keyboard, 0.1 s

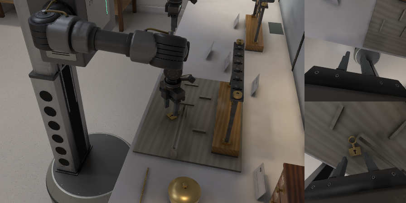R 84 848 981, 0 100 0, 58 0 -82, 50. L 109 666 1378, 0 100 0, -24 0 -97, 33. Base. Camera 1647, 0 64 77, 100 -1 0

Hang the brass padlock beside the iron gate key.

R> f8
